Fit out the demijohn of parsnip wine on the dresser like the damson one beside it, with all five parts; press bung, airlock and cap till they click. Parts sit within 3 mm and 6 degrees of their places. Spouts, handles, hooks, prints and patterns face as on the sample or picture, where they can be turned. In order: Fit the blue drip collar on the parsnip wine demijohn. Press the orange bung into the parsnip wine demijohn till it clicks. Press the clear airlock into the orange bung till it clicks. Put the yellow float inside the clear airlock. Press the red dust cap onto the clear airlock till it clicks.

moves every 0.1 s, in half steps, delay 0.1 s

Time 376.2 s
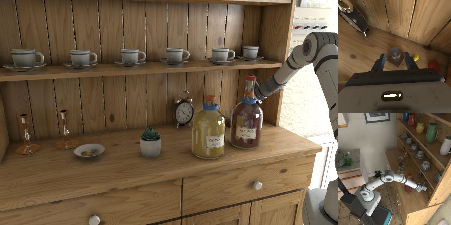C518 R585607599440565547562501579054e626520492

R477538520
R481530517
R489518509
hold
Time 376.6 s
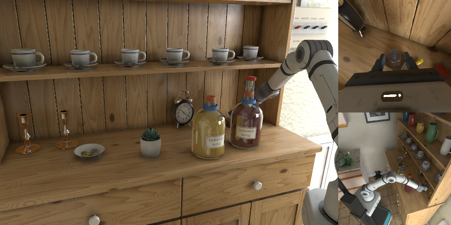C518 R580614603440565547562501579054e623526497

hold
R500498500502500499473
hold
R500500500500500500500
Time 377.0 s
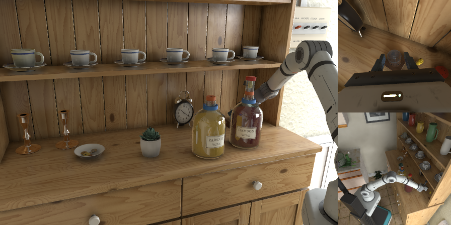C518 R580614603440565547562500579054e623527497

hold
hold
hold
hold
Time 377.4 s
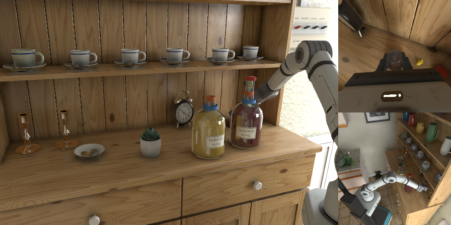C518 R580614603440565547562500579034e623527497

R500500500500500500492
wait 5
R500484500
R500466500
R500446500
R504438495
R517430477501502502500
